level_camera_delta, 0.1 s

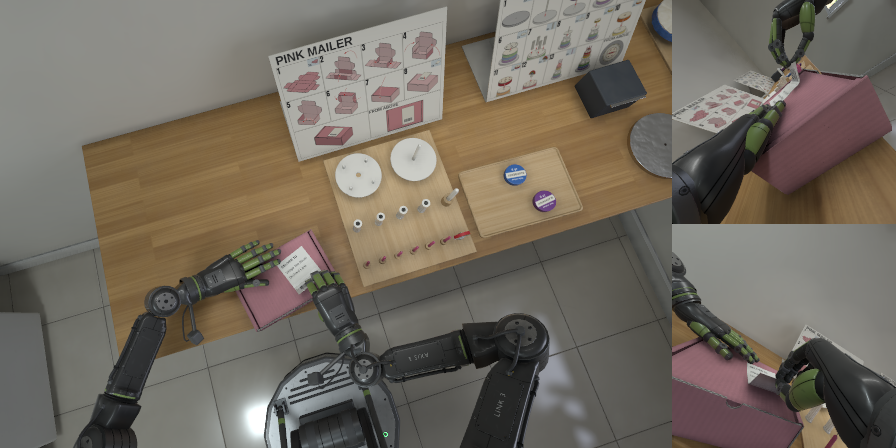R -56 935 71, -37 76 54, -29 -65 71, 0, tips 16 43 120, 21 54 123, 4 58 124, -13 58 122, -28 59 109. L -219 1029 103, 34 92 20, -82 40 -42, 31, tips 57 -103 74, 25 -144 96, 4 -154 100, -18 -145 98, -39 -123 85. Base. Camera 1050, 0 97 22, 100 0 0

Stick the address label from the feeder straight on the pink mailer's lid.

R503505513492497488500t501508498i500496499m500497500r500499500l500499500 L497509499496499504484t499499501i500506507m495512512r500500500 B500500500
